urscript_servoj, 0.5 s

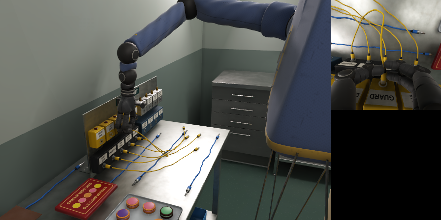R joints 101 22 -118 101 -64 1 75, 771 -58 162, 8 0 -100, -5 100 0, 1, tips 0 -15 158, 15 5 160, -15 12 160. Torso joints 859. Base. Camera 150 938 689, 37 -86 -35, -92 -39 -2
servoj([1.7646, 0.3887, -2.0630, 1.7611, -1.1127, 0.0147, 1.3033])
rq_move(254)
set_thumb([0.000, -0.015, 0.158])
set_index([0.015, 0.005, 0.160])
set_middle([-0.015, 0.012, 0.160])
set_torso([0.859])
set_base([0.000, 0.000, 0.0000])

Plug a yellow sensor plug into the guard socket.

servoj([1.7662, 0.3786, -2.0719, 1.7277, -1.1037, 0.0298, 1.2833])
set_thumb([0.000, -0.008, 0.154])
set_index([0.015, -0.001, 0.157])
set_middle([-0.015, 0.005, 0.157])
set_base([0.000, 0.000, 0.0004])
